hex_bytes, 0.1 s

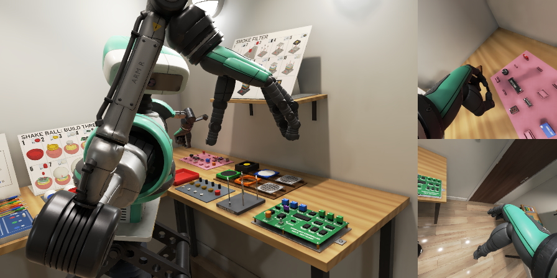R 54 102 472, 0 100 -1, 100 0 6, 96, tips 15 -12 123, 21 106 124, 4 106 125, -13 107 122, -28 104 102. L -158 405 1654, -2 100 3, 50 3 -86, 7, tips 18 -31 107, 18 -61 108, 7 -45 64, -10 -42 58, -21 -41 52. Base. Camera 486, -2 21 98, 100 9 0

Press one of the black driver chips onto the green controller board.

8008008008008008000008008008008008008008008008008008008008008008007E89567BF803803899FFF800800800800800800800800800800800800800800800800800800
